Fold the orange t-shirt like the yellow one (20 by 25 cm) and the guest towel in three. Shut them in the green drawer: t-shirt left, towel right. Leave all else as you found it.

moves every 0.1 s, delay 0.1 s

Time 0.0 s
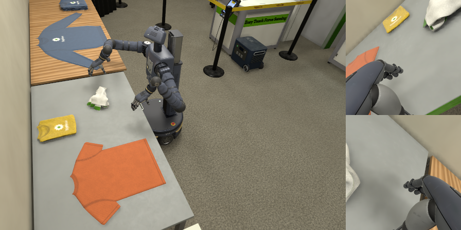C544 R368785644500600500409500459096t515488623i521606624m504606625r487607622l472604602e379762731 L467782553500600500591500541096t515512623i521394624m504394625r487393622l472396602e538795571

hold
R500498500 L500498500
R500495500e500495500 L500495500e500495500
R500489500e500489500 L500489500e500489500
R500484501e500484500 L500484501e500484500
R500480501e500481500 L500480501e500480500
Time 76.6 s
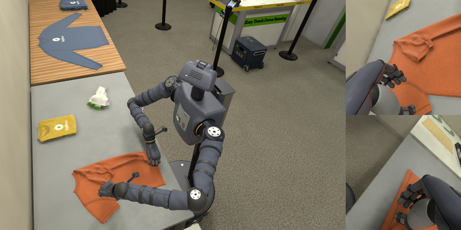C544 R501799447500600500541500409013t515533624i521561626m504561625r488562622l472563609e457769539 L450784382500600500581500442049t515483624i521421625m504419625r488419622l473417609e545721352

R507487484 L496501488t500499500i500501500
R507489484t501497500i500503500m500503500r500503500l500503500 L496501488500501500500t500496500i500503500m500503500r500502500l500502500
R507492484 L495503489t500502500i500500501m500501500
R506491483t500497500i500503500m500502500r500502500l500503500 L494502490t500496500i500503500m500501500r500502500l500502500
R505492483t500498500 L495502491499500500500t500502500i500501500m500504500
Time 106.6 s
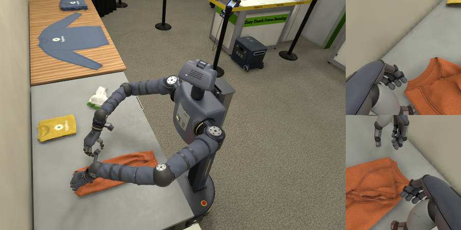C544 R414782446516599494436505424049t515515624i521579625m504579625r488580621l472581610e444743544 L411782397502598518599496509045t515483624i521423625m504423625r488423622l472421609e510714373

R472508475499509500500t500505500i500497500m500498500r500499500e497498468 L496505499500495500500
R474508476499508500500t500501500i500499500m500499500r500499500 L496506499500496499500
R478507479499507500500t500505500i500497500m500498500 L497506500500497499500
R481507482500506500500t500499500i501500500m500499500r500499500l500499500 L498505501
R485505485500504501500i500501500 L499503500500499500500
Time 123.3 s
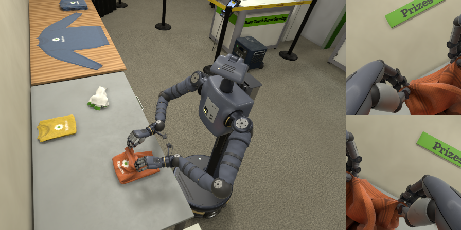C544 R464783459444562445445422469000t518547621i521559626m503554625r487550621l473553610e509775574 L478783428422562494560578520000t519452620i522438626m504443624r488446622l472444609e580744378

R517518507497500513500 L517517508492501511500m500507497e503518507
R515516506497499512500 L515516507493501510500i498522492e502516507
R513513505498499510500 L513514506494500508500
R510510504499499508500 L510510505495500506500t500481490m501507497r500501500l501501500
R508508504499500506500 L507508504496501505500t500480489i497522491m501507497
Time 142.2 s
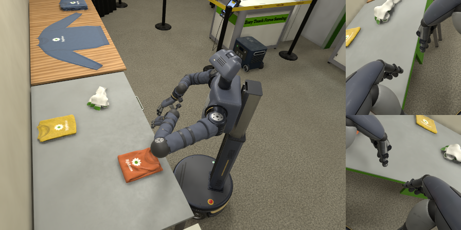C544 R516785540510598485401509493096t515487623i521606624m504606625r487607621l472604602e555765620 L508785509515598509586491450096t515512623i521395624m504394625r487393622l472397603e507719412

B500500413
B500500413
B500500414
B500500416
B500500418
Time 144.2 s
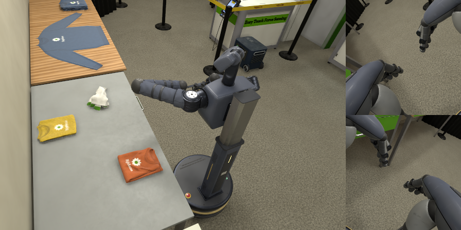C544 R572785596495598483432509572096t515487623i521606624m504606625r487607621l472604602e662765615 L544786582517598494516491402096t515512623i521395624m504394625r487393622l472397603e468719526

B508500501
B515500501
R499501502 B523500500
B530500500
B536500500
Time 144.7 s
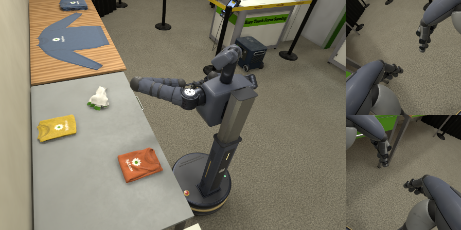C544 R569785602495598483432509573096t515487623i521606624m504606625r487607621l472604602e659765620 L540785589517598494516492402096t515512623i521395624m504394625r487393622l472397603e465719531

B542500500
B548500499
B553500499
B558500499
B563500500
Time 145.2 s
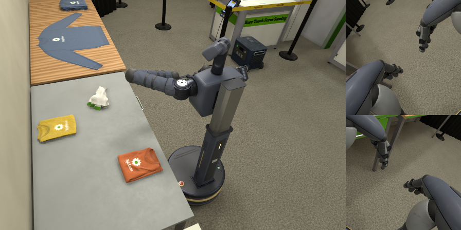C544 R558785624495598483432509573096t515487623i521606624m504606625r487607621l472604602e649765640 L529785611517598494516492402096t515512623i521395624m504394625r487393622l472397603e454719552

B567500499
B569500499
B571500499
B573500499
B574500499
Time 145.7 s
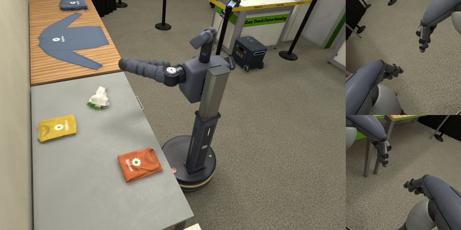C544 R541785657495598483432509573096t515487623i521606624m504606625r487607621l472604602e633765672 L513786643517598494516492402096t515512623i521395624m504394625r487393622l472397603e438719584

B575500499
B574500499
B573500499
B571500499
B569500499
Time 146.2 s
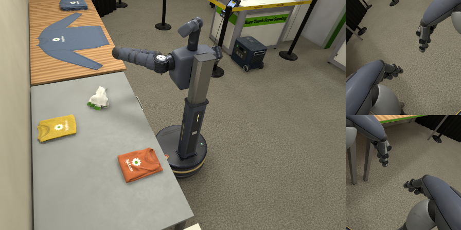C544 R523785692495598483432509573096t515487623i521606624m504606625r487607621l472604602e615765707 L495786679517598494515491402096t515512623i521395624m504394625r487393622l472397603e420719620

B565500499
B561500499
B557500500
B553500500
B547500500
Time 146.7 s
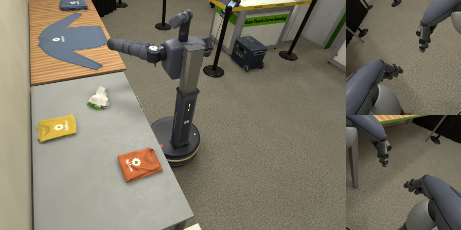C544 R509785722495598483432509573096t515487623i521606624m504606625r487607621l472604602e600765737 L480786708517598494515491402096t515512623i521395624m504394625r487393622l472397603e405719650

B541500499
B534500499
B528500500
B521500500
B514500500
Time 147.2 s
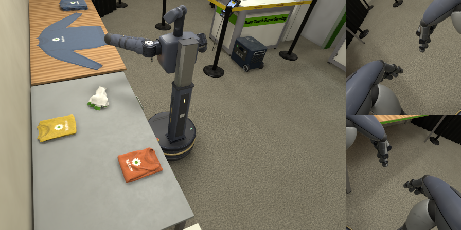C544 R500785739495598483433509573096t515487623i521606624m504606625r487607621l472604602e591765755 L472786725517598494515491401096t515512623i521395624m504394625r487393622l472397603e396719669

B507500500
B502500502
B500500508
B501500515
L499500500 B502500523
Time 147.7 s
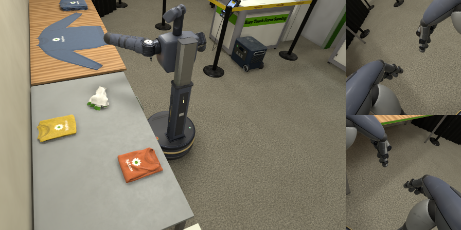C544 R498785741495598483432509572096t515487623i521606624m504606625r487607621l472604602e588765759 L470785727517598494516491402096t515512623i521395624m504394625r487393622l472397603e394719671

B502500529
B503500536
B504500542
B504500549
R499500500 L499500500 B505500555
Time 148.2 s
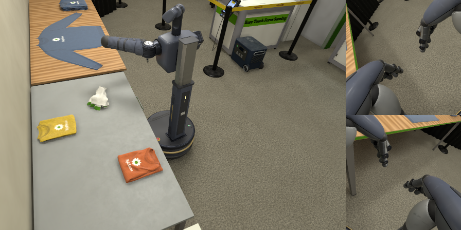C544 R486785737497598482423509563096t515487623i521606624m504606625r487607621l472604602e575765767 L460785720517598496528491404096t515512623i521395624m504394625r487393622l472397603e392719657

L499500499 B505500560
B506500564
B506500569
B507500574
B507500577
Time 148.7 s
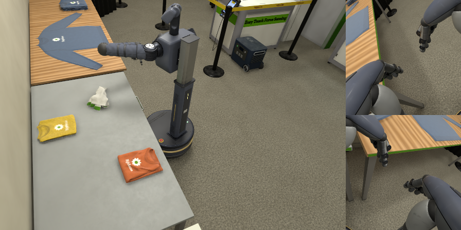C544 R466785728501598482410509543096t515487623i521606624m504606625r487607621l472604602e547765776 L444786704518598501550491414096t515512623i521395624m504394625r487393622l472397603e393719628

R499500499 B507500580
B507500583
B508501585
L500500499500499500500 B508501586
B508501587
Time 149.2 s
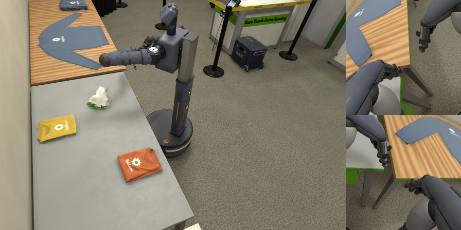C544 R444785708506598483402509515096t515487623i521606624m504606625r487607621l472604602e507766779 L430785680517598506573491433096t515512623i521395624m504394625r487393622l472397603e404719592

B508501587
B508501586
B507501585
B507501583
B507501581
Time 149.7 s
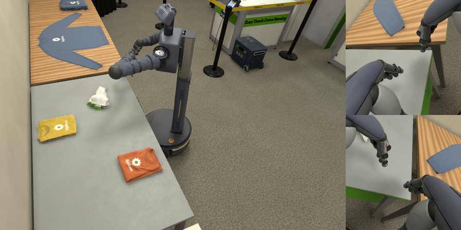C544 R429785682512598486402509483096t515487623i521606624m504606625r487607621l472604602e466766769 L425786651514598511591491460096t515512623i521395624m504394625r487393622l472397603e427719559

B507501578
B507500575
B507500571
B506500566
B506500561
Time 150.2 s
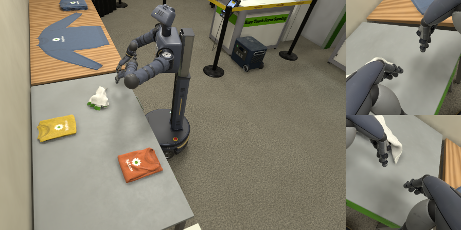C544 R422785656515598490410509457096t515487623i521606624m504606625r487607621l472604602e434766749 L427786625511598515599491486096t515512623i521395624m504394625r487393622l472397603e455719537

B505500556
R500500501 L500499501 B504500551
B504500545
B504500538
B503500531
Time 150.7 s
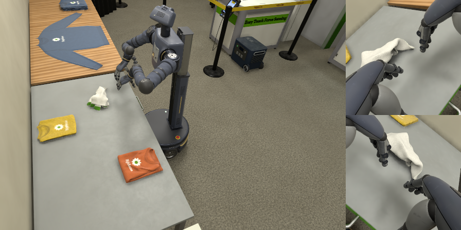C544 R423785638516598493420509441096t515487623i521606624m504606625r487607621l472604602e415766731 L433785608508598516599491505096t515512623i521395624m504394625r487393622l472397603e479719527

R500500501 L499501501500501500500 B502500524
L500500501 B501500517
L500500501 B501500510
hold
hold
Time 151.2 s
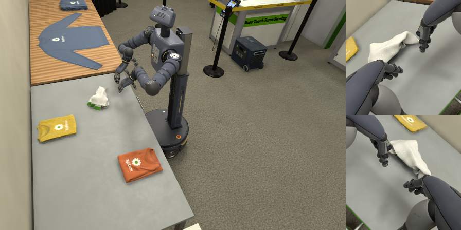C544 R424785632517598494424509435096t515487623i521606624m504606625r487607621l472604602e409766722 L436785603506598517599492511096t515512623i521395624m504394625r487393622l472397603e488719524

hold
hold
hold
hold
hold
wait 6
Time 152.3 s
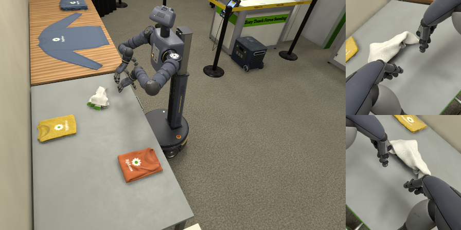C544 R423785632517598494424509435096t515487623i521606624m504606625r487607621l472604602e409766722 L436786603507598517599491511096t515512623i521395624m504394625r487393622l472397603e488719524

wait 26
R497497502500500501500t500501501i500499501m500499500r500499500 L500497496t500499501i500501500m500501500r500501500l500499500
R494495504t500503501i500497501m500497500r500497500l500498501 L500494492499499501500t500498501i500502501m500503500r500503500l500501501
R490492505500501502500 L499492488498499502500
R487491506500501503500t500505501i500496501m500497500r500496500l500498501 L498491485498499502500t500496501i500504501m500503500r500503500l500502501
R483489508500501504500t500504501m501500500l500498501 L497489481498498502500t500494502m501500500r500503500l500502501
R480487509500501504500t500510502i500493501m500498500r500495500l500496502 L495487478497498503500t500489502i500505501m500501500r500505500l500503501
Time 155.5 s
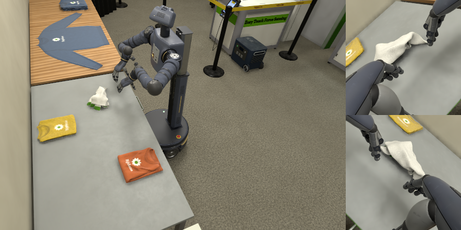C544 R419782634514599494424507436096t515491624i521602625m504603625r487603622l472602603e408763724 L435783598504599515599494513096t515509624i521398625m504397625r487396622l472399604e493717522

R477487509500501504500t500503500i500497500m500495500l500500501 L493487476497498503500t500497500i500503500m500505500
R475487509500501504500t500503500i500497500r500495500l500498501 L491487474497498502500t500498499i500504500r500504500l500501501
R474488509500501503500i500498499m500495500 L489488473497499502500t500500499m500505500r500504500
R473489508501501503500t500502500i500497500m500495500r500495500l500495502 L488488473497499502500t500497500i500503500m500505500r500504500l499501500e515491498
R471490507501501503500t500502500i500497500m500495500l500498501 L487489472497498501500t500497500i500503500m500505500r500504500
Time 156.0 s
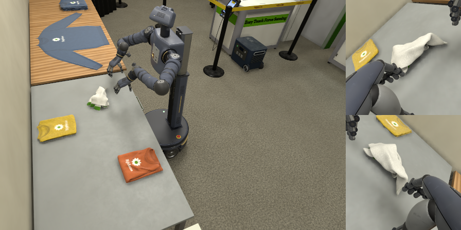C544 R407776638507600493422501437083t515498625i521595626m504598625r487596621l472596606e406757731 L431776585499600510599499516083t515502624i521405626m504402625r487403622l473404607e503713519

R470490507501501502500t500502500i500496500m500495500r500496500l500498501 L485490472t500494501i500501500m500501500r500504500l500502501
R469491507501501502500t500502500m500496500 L483492471498499499500t501483500i500507500m500503500r500504500l500502501
R467492505502502502500i500496500m500495500r500496500l500498501 L482492471497499499500t500497500i500503500m500505500r500504500l500504502
R465492505t500502499l500498501 L479492470497499500500t500501499i500502499r500503500
R464492504502501501500i500496500m500496500r500496500l500497501 L477492469498499500500t500500499i500500499m500501500r500504500l500504501
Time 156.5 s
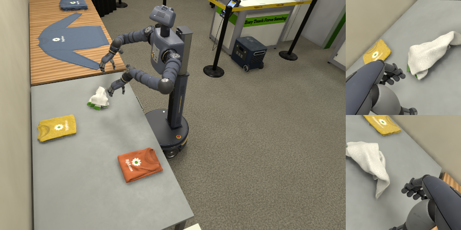C544 R390771642503600496421500439074t515501625i521590626m504590625r487591621l473592608e405751735 L423771569500600505598499518065t515489625i521411626m504409625r488410622l472408608e508710519

R464493504502501502500t499503500 L476493469498498500500t500489499i500505500m500502500e494494502
R464494502t499505500i500497500m500497500r500497500l500497500 L476494471498499500500t500499500i500502500m500501500r500503500l500502500e493492502
R467496502501501501500t500505500i500499500m500499500 L477495474498499500500t500496500i500505500m500504500e491496502
R472496502501501501500t501511500i500495500m500497500 L480496477498499500500t500504500i500502500m500504500l500501500e490500502
R478497501501501501500t500501500i500499500m500499500 L484498482t500503500r500501500e491499502
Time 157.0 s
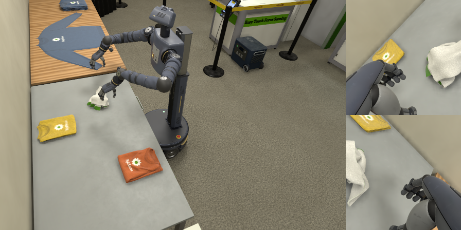C544 R371767644501600499420500440064t515507624i521585626m504585625r487586621l473587609e403747734 L410767553500600502598500520060t515488624i521414625m504412625r488414622l472412609e505707520

R483498500t500507500i500496500m500497500 L488498486
R491499500t500498500i500501500m500501500 L493498492
R497500500500500501500t500498500m500501500
Ri500502500
R501500501
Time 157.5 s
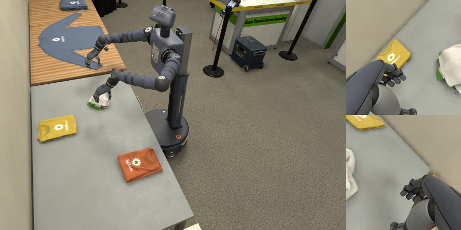C544 R364767644500600500419500441058t515511625i521583626m504584625r487585621l473587609e402746732 L404767547500600501598500521060t515490624i521416625m504415625r488415622l472413609e502707520

L500500501
L496501503500501498500
L491501506500503496500
L487501510500505495500
L484501512500507494500t500501500i500499500r500499500l500499500
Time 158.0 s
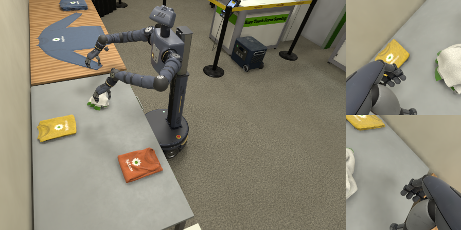C544 R364767644500600500419500441059t515510625i521584626m504584625r487585621l473587609e402746733 L403767548503600501598497519060t515490624i521416625m504415625r488415622l472413609e499707521

L481503514500508492500
L479505516501509491500
L478507518501509490500
L479508518500509490500m500499500
L480509518499509491500e464500521
